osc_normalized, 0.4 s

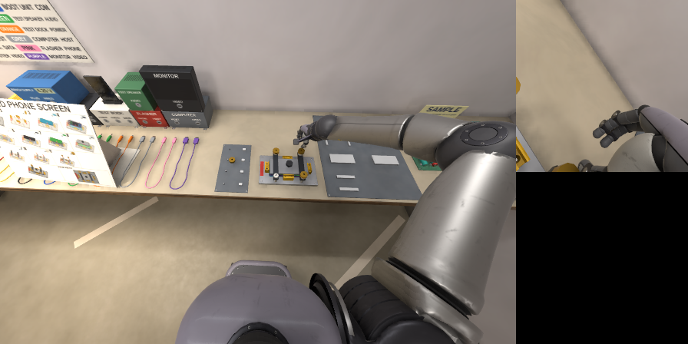R 596 -156 68, 0 0 -100, 99 15 0, 29, tips 15 25 103, 20 66 105, 5 66 105, -8 34 55. Base. Head 2 58. Camera 122 2 597, 53 2 -85, 4 -100 0

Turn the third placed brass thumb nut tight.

[-0.046, 0.101, -0.001, 0.000, 0.000, 0.000, -0.22, -0.010, -0.061, -0.004, 0.000, 0.000, 0.000, 0.000, 0.000, 0.000, 0.000, 0.000, 0.000, 0.000, 0.000, 0.000, 0.000, 0.000]
